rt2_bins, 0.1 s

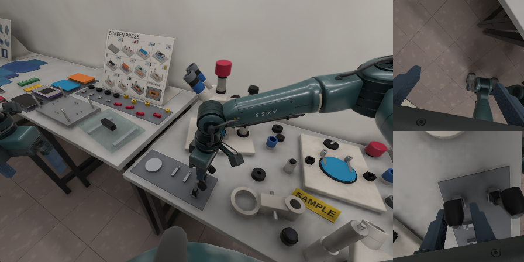R 411 -67 806, 3 5 -100, -82 57 0, 34. L 408 362 887, -1 1 -100, 0 -100 -1, 110. Base. Camera 113 -10 1232, 75 -9 -65, -12 -99 0

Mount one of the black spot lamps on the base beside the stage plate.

0 128 128 125 128 128 128 176 128 128 128 128 128 128 0 128 128 128
